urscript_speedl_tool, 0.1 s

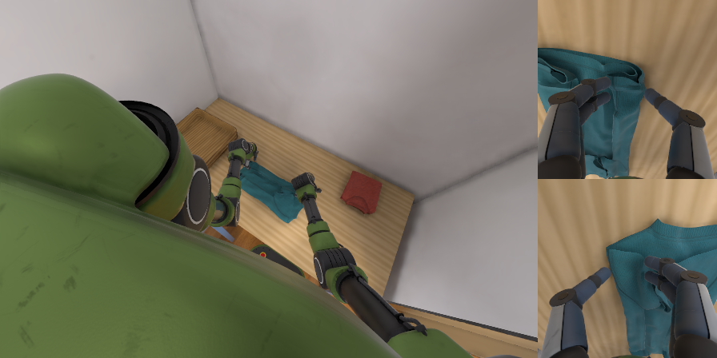R 182 917 392, 0 100 0, -56 0 -83, 46, tips 0 -32 145, 12 31 147, -12 31 147. L -103 917 576, 0 100 0, 56 0 83, 46, tips 0 32 145, 12 -31 147, -12 -31 147. Base. Camera 960, 0 89 45, 100 0 0

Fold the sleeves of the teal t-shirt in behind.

speedl(in_tool([0.002, -0.002, 0.043, 0.00, 0.00, 0.00]), a=5) # right
rq_move(161) # right
set_thumb([0.000, 0.000, 0.000]) # right
set_index([0.000, 0.000, 0.000]) # right
set_middle([0.000, 0.000, 0.000]) # right
speedl(in_tool([-0.003, -0.001, 0.043, 0.00, 0.00, 0.00]), a=5) # left
rq_move(161) # left
set_thumb([0.000, 0.000, 0.000]) # left
set_index([0.000, 0.000, 0.000]) # left
set_middle([0.000, 0.000, 0.000]) # left
set_base([0.000, 0.000, 0.00])
